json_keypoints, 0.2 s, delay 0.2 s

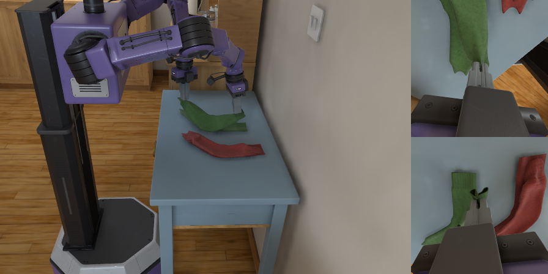R 536 14 848, 16 2 -99, 14 -99 1, 4. L 338 133 847, 1 -1 -100, -88 -48 0, 3. Base. Camera 297 -1147 1440, 9 85 -52, 100 -8 4
{"right": {"points": [516.7, 12.1, 966.5, 534.8, 25.9, 848.1, 538.1, 2.1, 848.2]}, "left": {"points": [336.9, 134.4, 967.3, 328.0, 127.2, 847.3, 348.0, 138.2, 847.3]}, "base": [0.0, 0.0, 0.000]}

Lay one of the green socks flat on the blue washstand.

{"right": {"points": [528.7, 41.0, 905.7, 547.9, 56.7, 787.6, 551.5, 30.5, 787.6]}, "left": {"points": [349.4, 165.6, 904.9, 338.4, 159.3, 784.9, 360.7, 171.6, 784.9]}}
